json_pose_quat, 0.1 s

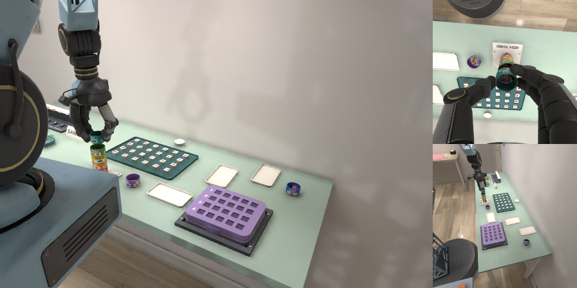R 553 213 157, 7 -2 -100, 16 99 -1, 36, tips 0 -28 175, 30 18 176, 0 31 178, -30 94 177. Camera -148 -350 552, 87 23 -44, 29 -96 6
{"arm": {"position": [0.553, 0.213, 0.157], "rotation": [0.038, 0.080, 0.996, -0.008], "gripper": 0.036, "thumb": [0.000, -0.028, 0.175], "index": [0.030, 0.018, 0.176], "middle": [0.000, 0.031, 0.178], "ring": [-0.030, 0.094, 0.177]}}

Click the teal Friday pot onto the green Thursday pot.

{"arm": {"position": [0.552, 0.216, 0.148], "rotation": [0.036, 0.080, 0.996, -0.006], "gripper": 0.021, "thumb": [0.000, -0.002, 0.165], "index": [0.030, 0.004, 0.171], "middle": [0.000, 0.002, 0.168], "ring": [-0.030, 0.093, 0.177]}}
